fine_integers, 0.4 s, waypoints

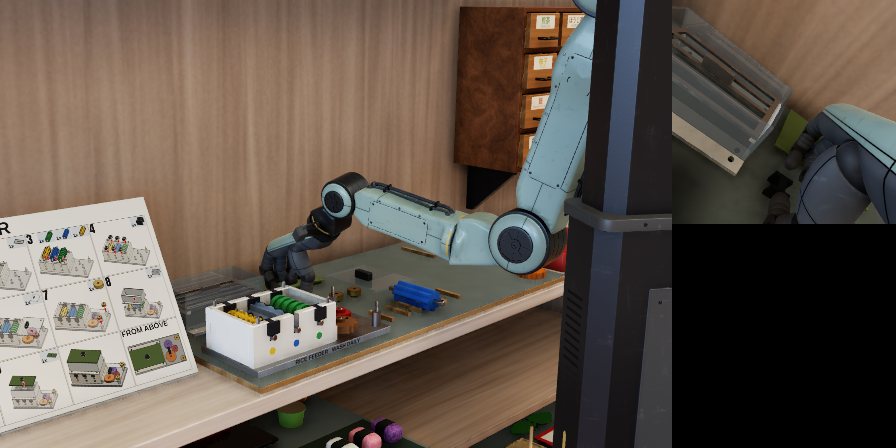R 504 411 27, 6 4 -100, 83 55 7, 18, tips 23 31 129, 23 82 131, 8 52 90, -13 48 79. Base. Camera -1117 628 579, 95 -18 -24, -19 -98 1
50437,41058,2731,14713,27390,945,1776,2251,3052,12888,2270,8233,13079,798,5244,8951,-1340,4828,7945,0,0,0

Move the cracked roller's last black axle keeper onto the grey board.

49141,41703,10706,14728,27421,808,1785,2254,2981,12885,2339,8262,13016,799,5265,8931,-1344,4796,7908,-2,-1,-1
